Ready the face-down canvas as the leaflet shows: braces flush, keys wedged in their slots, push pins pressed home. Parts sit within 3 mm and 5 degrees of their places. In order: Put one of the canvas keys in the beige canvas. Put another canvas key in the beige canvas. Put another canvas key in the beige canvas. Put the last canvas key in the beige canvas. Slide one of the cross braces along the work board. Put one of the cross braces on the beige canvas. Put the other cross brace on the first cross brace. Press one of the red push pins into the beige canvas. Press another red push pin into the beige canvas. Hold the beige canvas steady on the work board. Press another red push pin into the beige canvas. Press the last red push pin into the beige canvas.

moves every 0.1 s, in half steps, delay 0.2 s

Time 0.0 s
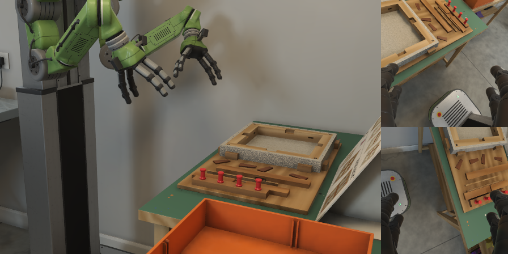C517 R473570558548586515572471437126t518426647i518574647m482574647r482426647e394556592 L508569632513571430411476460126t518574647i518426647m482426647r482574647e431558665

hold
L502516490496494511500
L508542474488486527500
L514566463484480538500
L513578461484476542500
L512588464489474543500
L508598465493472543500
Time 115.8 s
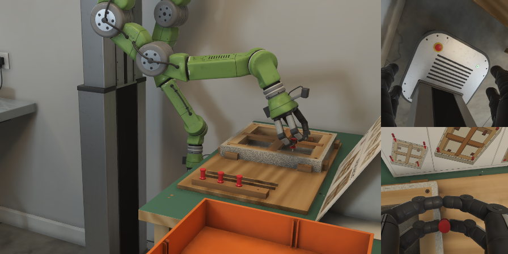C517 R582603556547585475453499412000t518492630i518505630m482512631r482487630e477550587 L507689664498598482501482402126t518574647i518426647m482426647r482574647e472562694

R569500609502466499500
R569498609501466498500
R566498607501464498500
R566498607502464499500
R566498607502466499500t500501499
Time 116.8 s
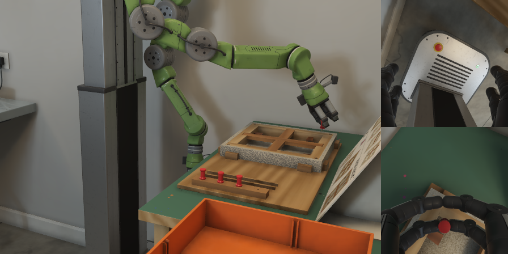C517 R619604614552585507514500401000t518492630i518505630m482512631r482487630e513537599 L508689664498598482501482402126t518574647i518426647m482426647r482574647e472562694

hold
hold
hold
hold
R501500498
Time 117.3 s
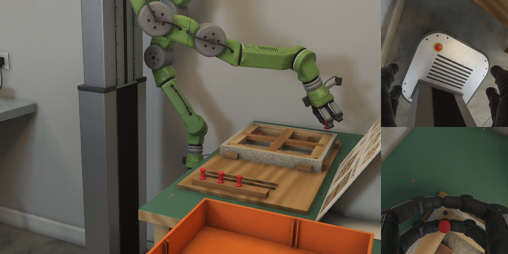C517 R622605617552585509516500401000t518492630i518505630m482512631r482487630e514536599 L507689664498598482501482402126t518574647i518426647m482426647r482574647e472562694

hold
hold
hold
R506500500
R517500501
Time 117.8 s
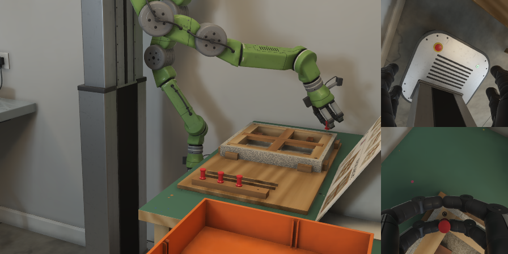C517 R622606616552585509516500401000t518492630i518505630m482512631r482487630e515536599 L508689664498598482501482402126t518574647i518426647m482426647r482574647e472562694

R517502501
R511502501
R504504501
R500504500
R498506499
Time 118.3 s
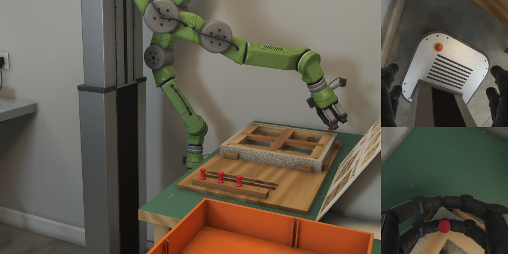C517 R626607617552585509516500401000t518492630i518505630m482512631r482487630e519533600 L508689664498598482501482402126t518574647i518426647m482426647r482574647e472562694

R496506499
R498506499
R498508499
R498506499
Ri500498498
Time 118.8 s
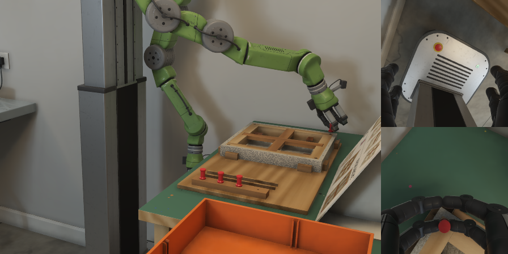C517 R626608617552585509516500401000t518492630i518505630m482512631r482487630e520533600 L507689664498598482501482402126t518574647i518426647m482426647r482574647e472562694

hold
Ri500498499
R496504499
R496510499
R496516499
R496520499
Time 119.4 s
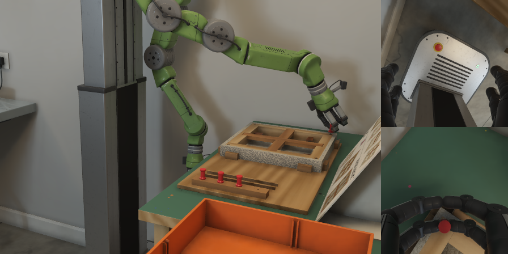C517 R626609617552585509516500401000t518492630i518505630m482511630r482488630e520533600 L507689664498598482501482402126t518574647i518426647m482426647r482574647e472562694

R494522500
R493526498
R491530498
hold
hold
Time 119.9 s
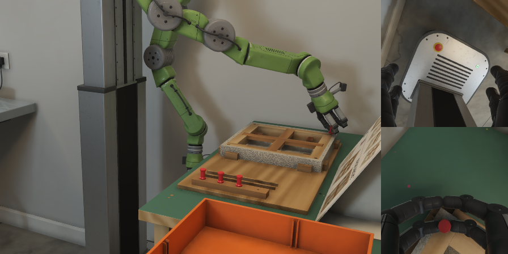C517 R626611617553584509516501401000t518492630i518505630m482512629r482487628e522532600 L507689664498598482501482402126t518574647i518426647m482426647r482574647e472562694

hold
hold
R495510497
R498500499
R499498498t500498500i500502500m500499501r500501501
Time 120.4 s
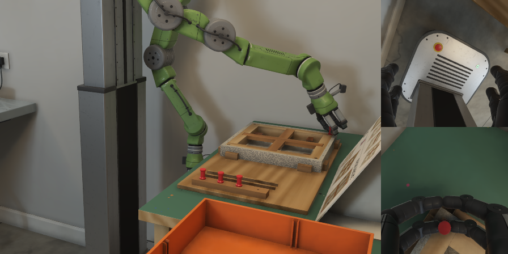C517 R626611617552585509516500401000t518492630i518505630m482512629r482487629e522533600 L507689664498598482501482402126t518574647i518426647m482426647r482574647e472562694

R500498500t500492500i500510500m500504500r500496501
Rt500489501i500514500m500507500r500494501
Ri500513501m500508501r500493501
R498498499499500498500m500505501
Rt500499500i500503500r500498500
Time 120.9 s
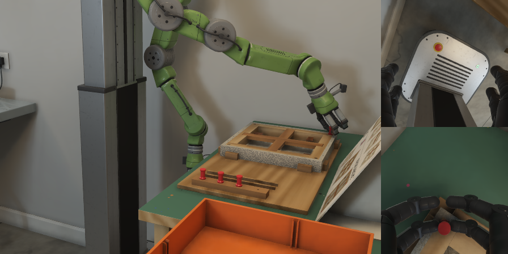C517 R626611617552585509516500401016t518483631i518515630m482516630r482483630e521533600 L508689664498598482501482402126t518574647i518426647m482426647r482574647e472562694

hold
hold
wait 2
R496498499
hold
hold
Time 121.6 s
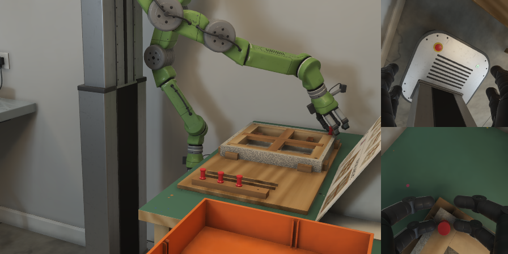C517 R626611617553585509516500401023t518481631i518520630m482519631r482480631e521533600 L507689664498598482501482402126t518574647i518426647m482426647r482574647e472562694

R498496501
hold
hold
R498480499
R498464499
R498454499
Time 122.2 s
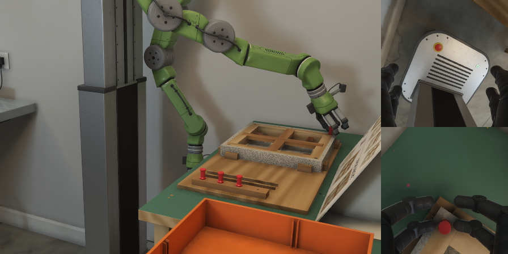C517 R626611617552585509516500401023t518481631i518520630m482519631r482480631e520533600 L508689664498598482501482402126t518574647i518426647m482426647r482574647e472562694

R496458499
R498470499
hold
hold
hold
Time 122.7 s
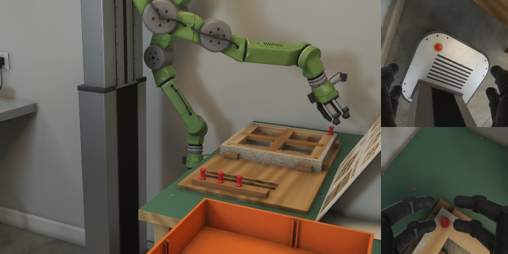C517 R626602617553585509516500401023t518481631i518520630m482519631r482480631e518533600 L507689664498598482501482402126t518574647i518426647m482426647r482574647e472562694

B498497495
B491490481
B483481464
B478476453
B478476454
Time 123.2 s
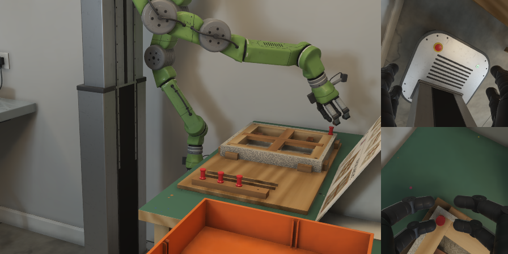C517 R624602613552585507514500401023t518481631i518520630m482519631r482480631e515533598 L507689662497598482499482402126t518574647i518426647m482426647r482574647e471562693

B483482466
B493491485
hold
hold
hold
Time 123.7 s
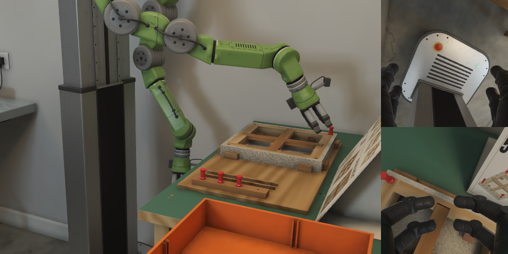C517 R603601585554584501501501400023t518481631i518520630m482519631r482480631e497533586 L494688650497599483486483402126t518574647i518426647m482426647r482574647e465562686

hold
hold
hold
hold
hold
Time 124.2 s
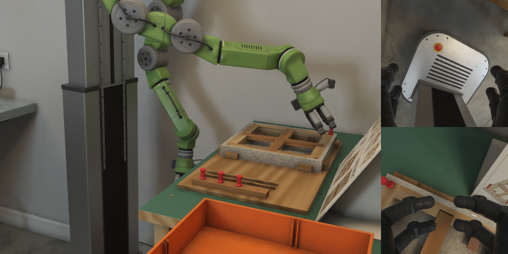C517 R606602587553585501501500400023t518481631i518520630m482519631r482480631e497533586 L496689651496598483487482402126t518574647i518426647m482426647r482574647e465562687

hold
R496500495500502500500
R461498461500512496500
R425496423499522489500
R406498401498528487500
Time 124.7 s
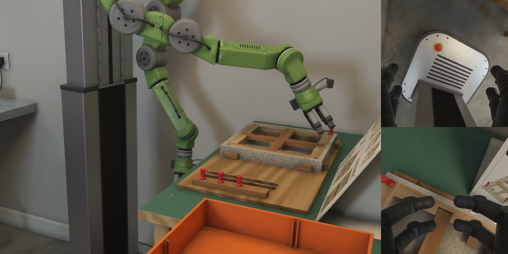C517 R605602586554584500500500400023t518481631i518520630m482519631r482480631e493535585 L496689651495598483487482402126t518574647i518426647m482426647r482574647e465562686

R405496399498528487500
R409498402497528488500
R412500404497528488500
R412500404497530488500
R412500403495530489500
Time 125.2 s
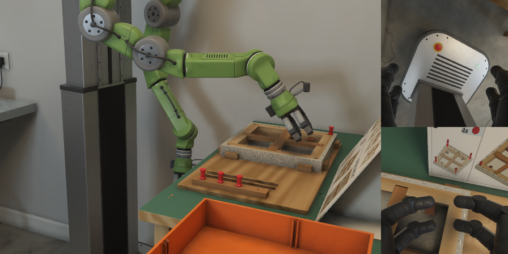C517 R582601561561578485476500403023t518481631i518520630m482519631r482480631e466548581 L496689651496598483487482402126t518574647i518426647m482426647r482574647e465562686

R409498402493530490500
R407498402493530490500
R407498402493530490500
R410500403493530490500
R412500404493528490500
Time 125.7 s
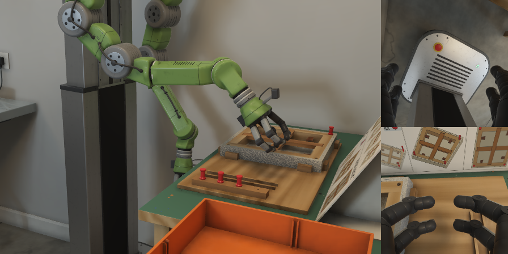C517 R559601535562571466452500412023t518481631i518520630m482519631r482480631e446552582 L496689651496598483487482402126t518574647i518426647m482426647r482574647e465562686

R418506413491526491500
R438522434492520493500
R459534460494514496500
R480524481
R493510494
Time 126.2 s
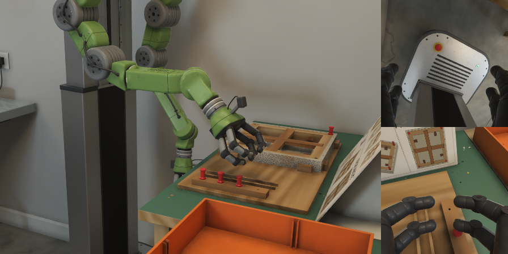C517 R540603513558564450435501424023t518481631i518520630m482519631r482480631e438554584 L496689651496598483487482402126t518574647i518426647m482426647r482574647e465562686

hold
hold
R496508502500502500500
R494518501
R494524501
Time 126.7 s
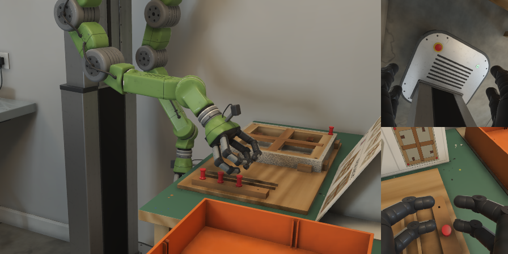C517 R538606512557564448433500426023t518481631i518520630m482519631r482480631e438555585 L496689651496598483487482402126t518574647i518426647m482426647r482574647e465562686

R496524500
R498524501
R498526501
R498516501
hold
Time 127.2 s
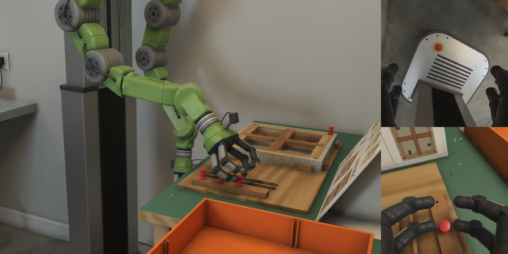C517 R537611512557564448433500426023t518481631i518520630m482519631r482480631e438556584 L496689651496598483487482402126t518574647i518426647m482426647r482574647e465562686

hold
Rt500504500i500497500m500497500r500503500
Rt500506500i500495500m500495500r500505500
Rm500495500r500505500
Rt500504500i500495500m500495500r500505500
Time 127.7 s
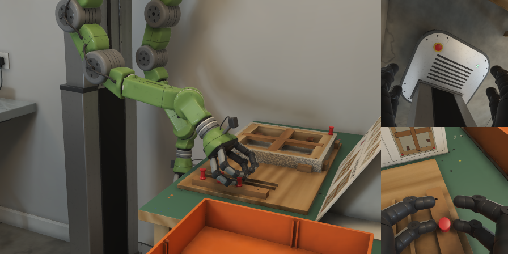C517 R537614512557564448433500426017t518484631i518517630m482517631r482482631e438556584 L496689651496598483487482402126t518574647i518426647m482426647r482574647e465562686

Ri500495500m500495500r500505500
Rt500503500i500495500m500495500r500505500
Rt500503500i500495500m500499500r500501500
Rt500504499i500495500r500500499
Rt500504500i500495500m500500499
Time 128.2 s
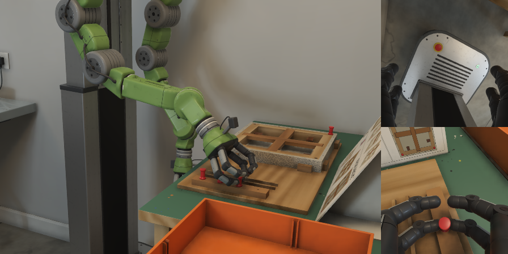C517 R537614512557564448433500426005t518489631i518510630m482512632r482487631e438556584 L496689651496598483487482402126t518574647i518426647m482426647r482574647e465562686

Rt500504500i500495500
Rt500504500
Rt500500499i500498499m500497499r500502499
Rt500500498i500497497m500496498r500504498
Rt500501498i500496497m500495498r500505498
